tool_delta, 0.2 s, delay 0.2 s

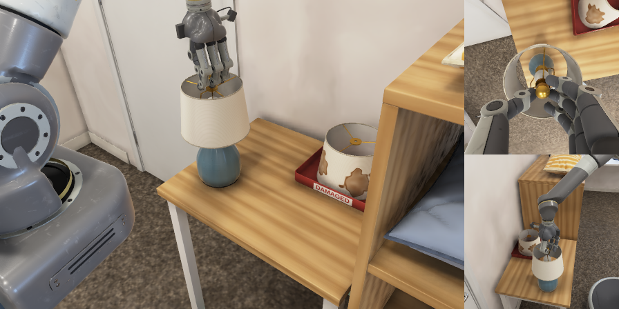R -97 451 960, 0 100 0, 55 0 -83, 20, tips 0 -21 175, 30 16 177, 0 22 178, -30 16 176. Camera 786, -4 59 80, 100 7 0

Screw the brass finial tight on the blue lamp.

R502501500500500507498t500500499i500500499r500500500
